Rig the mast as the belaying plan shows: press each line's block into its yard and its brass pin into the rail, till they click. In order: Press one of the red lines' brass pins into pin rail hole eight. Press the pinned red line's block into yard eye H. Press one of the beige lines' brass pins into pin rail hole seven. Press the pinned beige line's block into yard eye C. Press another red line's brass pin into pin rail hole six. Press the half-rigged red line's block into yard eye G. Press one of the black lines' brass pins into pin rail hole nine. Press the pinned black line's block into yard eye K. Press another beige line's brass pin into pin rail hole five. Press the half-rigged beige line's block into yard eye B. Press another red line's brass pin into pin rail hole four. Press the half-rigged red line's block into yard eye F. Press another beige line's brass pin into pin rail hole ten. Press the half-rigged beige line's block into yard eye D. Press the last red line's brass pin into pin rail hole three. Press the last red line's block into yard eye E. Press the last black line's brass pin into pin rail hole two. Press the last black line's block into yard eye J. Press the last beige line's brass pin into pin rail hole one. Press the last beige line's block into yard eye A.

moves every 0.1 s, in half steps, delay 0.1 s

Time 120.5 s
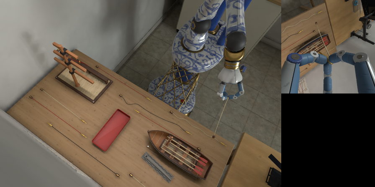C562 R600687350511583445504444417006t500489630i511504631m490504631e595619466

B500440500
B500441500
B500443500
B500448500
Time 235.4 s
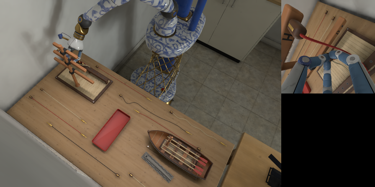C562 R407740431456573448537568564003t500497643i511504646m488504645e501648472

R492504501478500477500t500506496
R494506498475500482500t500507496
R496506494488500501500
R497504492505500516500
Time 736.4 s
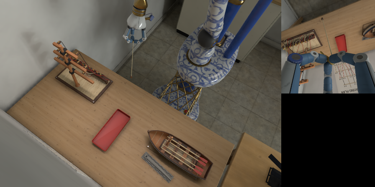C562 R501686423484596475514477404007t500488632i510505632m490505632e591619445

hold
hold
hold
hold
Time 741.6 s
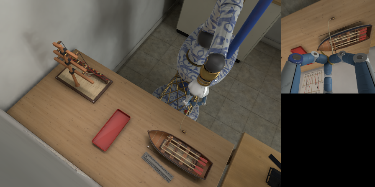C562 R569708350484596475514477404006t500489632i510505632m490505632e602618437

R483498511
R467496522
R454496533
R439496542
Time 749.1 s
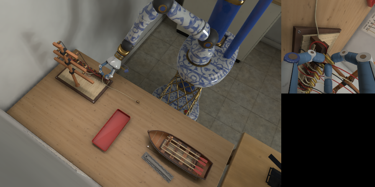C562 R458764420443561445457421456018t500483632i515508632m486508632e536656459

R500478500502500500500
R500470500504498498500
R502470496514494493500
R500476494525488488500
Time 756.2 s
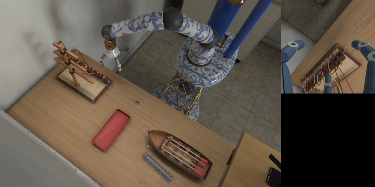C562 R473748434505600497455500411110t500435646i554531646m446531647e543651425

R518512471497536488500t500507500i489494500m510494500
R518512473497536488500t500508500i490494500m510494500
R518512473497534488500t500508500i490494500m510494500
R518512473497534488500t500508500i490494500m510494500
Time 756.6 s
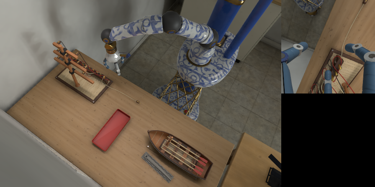C562 R477751428512599493434503425085t500444647i541524647m458524647e542654423

R520512471497534488500t500508500i490494500m510494500
R520512473499534486500t500509500i490494500m511494500
R520512473499534486500t500511500i490494500m511494500e497516482
R518512473499534486500t500512500i490494500m511494500
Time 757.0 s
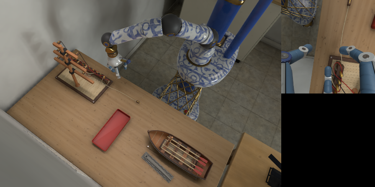C562 R481753422519597488418509444059t500456647i529517647m471517647e542656420

R518512471501534486500t500512500i490494500m511494500
R518512473501534486500t500512500i495497500m505497500
R518512473501532486500t500512500i495497500m504497500
R518512473501532484500t500512500
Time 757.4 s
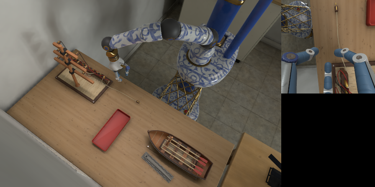C562 R486756416525595483408518466035t500471647i521512647m480512647e542658417

R518512473503534484500t500507497i487493495m513493495
R518512473503532484500t500501500i499499500m501500500
R520512473503532484500t500503499i496498498m504498498
R518512471505532484500t500513496i488493493m512493493
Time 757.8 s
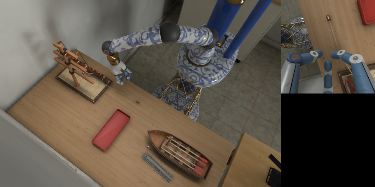C562 R490759410531593479405530489022t500478646i515508645m485509645e541661415

R518512471505532482500t500501501i504502501m497502501
R518512473505532482500m493504503
R518512475507532482500t500494503
R520512473507530482500
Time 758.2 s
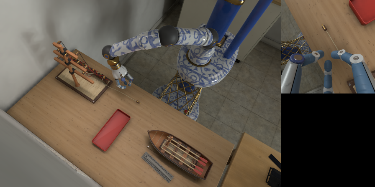C562 R494761404538589475410542513024t500479646i517510646m484509646e540664413

R520514471507530482500i501501501
R518512471507530482500
R518512473507530482500
R516512475507526484500
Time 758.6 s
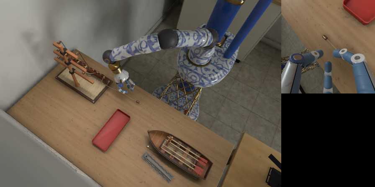C562 R498764397543585471422552535026t500479647i518511647m482510646e540667411

R515510479507522486500e501516486
R511506485505516490500
R507504491503510492500
hold
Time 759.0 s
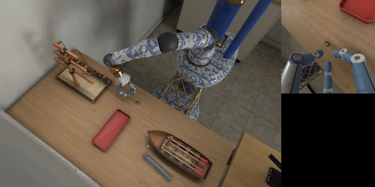C562 R501765394547583469431556546026t500479647i518511647m482510646e540670408

R500500498
hold
hold
R508510495
R515522491500498500500
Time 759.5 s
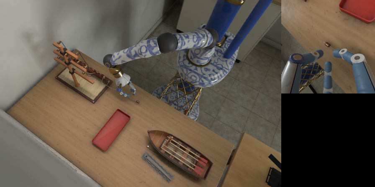C562 R501766394547582468432557546026t500479647i518511647m482510646e540670408

R527538484500494500500
R535548480500492502500
R537548478
R531542480500496500500
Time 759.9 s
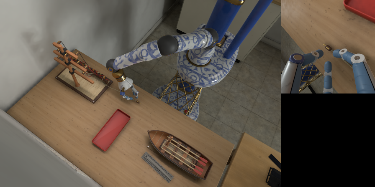C562 R507774390548583470430556544026t500479647i518511647m482510646e542673404

R523534486
R513524491
R506514498
R502510500
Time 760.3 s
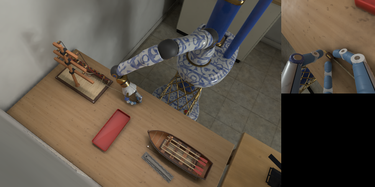C562 R511780388548583471429556543025t500479647i518509646m482509646e542675403

hold
Ri501503501m499503502
Ri501504502m498504502
Ri502505502m498505502
Rt500503500i499503502m500503502
R502508498t500505500i497501501m503501501
R502512498t500505500i496500501
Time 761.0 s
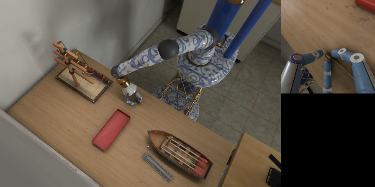C562 R511781388548583471429556543021t500481647i517507646m484507645e542675403

Rt500505500i496501501m503501501
Rt500505500i497502502m503502502
Rt500505500i501505502m498505502
Rt500505497i494501498m505501498
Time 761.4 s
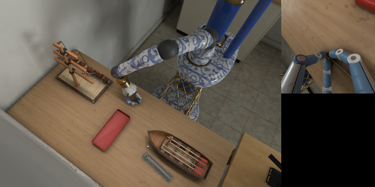C562 R511781388548583471429556543011t500486647i513503646m487504645e541675403

R504508498500500500500t500509494i487497493m512497494
R502508500t500505496i490498495m509498496
Rt500502499i492499497m508500497
Ri491499497m509499497
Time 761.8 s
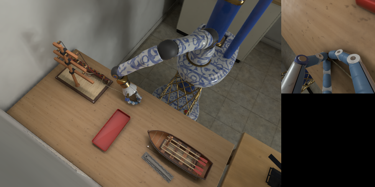C562 R511781388548582471429557542008t500489645i512503644m488503644e541676403

R500502500t500504499i490499496m510499496
R502498500t500505498i489499495m511499496
R502490500i487498494m512498495
R500480500t500505497i486497493m514497493
R498468500t500506497i485496492m515496492
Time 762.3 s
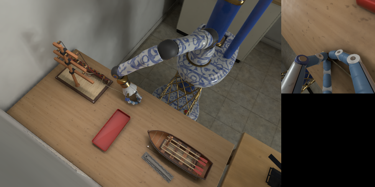C562 R511780388548583471429556542007t500490645i511504645m487504645e542674403

R500462500i484495491m516495491e512478495
R500466500t500507496i483494490m517495490
R500476500i482494489m518494489
R500486500
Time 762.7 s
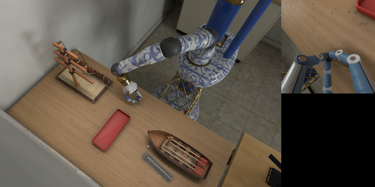C562 R511773387548583471429556543007t500491644i511504644m488504644e544670403

R500494500m518495490
Rm519495490
hold
hold
R494494504502506502500
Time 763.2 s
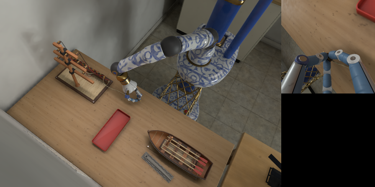C562 R511772387548583471429556543007t500491644i511503644m488504644e544669403

R485488511504514506500
R471480520505524510500i481495489m519495489
R462472527507534512500
R450462533509546515500
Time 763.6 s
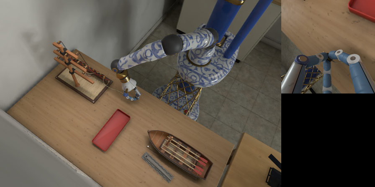C562 R506769390540586467433552553007t500491644i511503644m488504644e546664405

R442456538509552517500
R441454540507554518500
R439456540505556518500t500506497i481496489m520496489e521462513
R441456540501558518500e521466511
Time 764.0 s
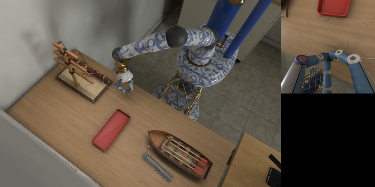C562 R494760398516591462452541578007t500491644i511503644m488504644e549655408

R441456540497558518500
R441456540493556516500i480496489m520496489
R441456540491556515500
R439456540489556517500m520497489
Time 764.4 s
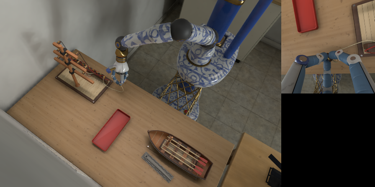C562 R480751406488590458483540590007t500491644i511504644m488504644e553649412

R439458540485554517500i481496489
R441458540483554515500
R442460534481550515500t500505498i481497489e505488512
R445468522483542515500
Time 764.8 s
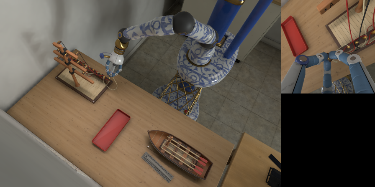C562 R467742415462583459514549586007t500491644i511504644m488505644e554645416

R451478509485532511500i480496489
R457492491488522507500t500504498
R466502476494512504500
R472508468
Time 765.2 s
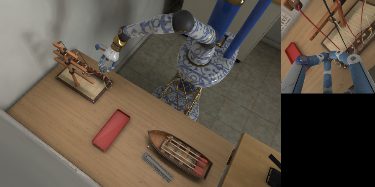C562 R457738416448576460527558577006t500491645i511504644m488505644e553646416

R478508469
R486508477
R491506485t500503498
R495502492i479497488m520496488
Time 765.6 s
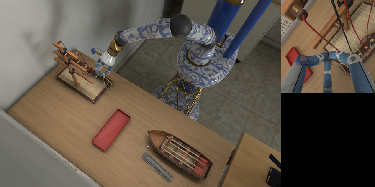C562 R452740410447575461528559576006t500491645i511504644m488505644e551649413

hold
R500500500498500502500t500503499
Ri480497489
R500500500500500500500m521497488
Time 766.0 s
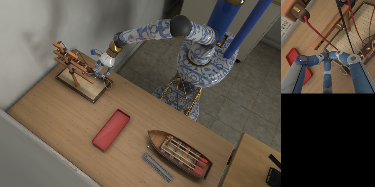C562 R452740409446574460527560575007t500491645i511504644m488505644e551649413

hold
hold
hold
R498498494502500506500
